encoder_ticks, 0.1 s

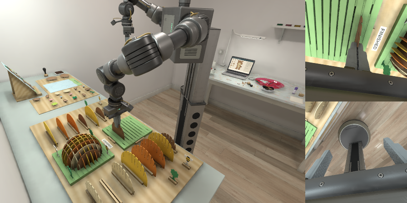R joints 120 19 -95 133 -74 24 -154, 368 -117 405, 0 0 -100, 0 -100 0, 110. L joints 81 45 -114 105 -62 -14 93, 449 329 97, 0 0 -100, 81 58 0, 1. Torso joints 917. Base. Camera 415 985 613, -19 -85 -50, -98 19 5
3409,2265,970,3565,1209,2317,301,110,2967,2563,754,3239,1342,1894,3105,1,917,0,0,2048

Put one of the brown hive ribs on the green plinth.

3409,2265,970,3565,1209,2317,301,110,2958,2561,753,3230,1350,1890,3098,0,917,0,0,2048
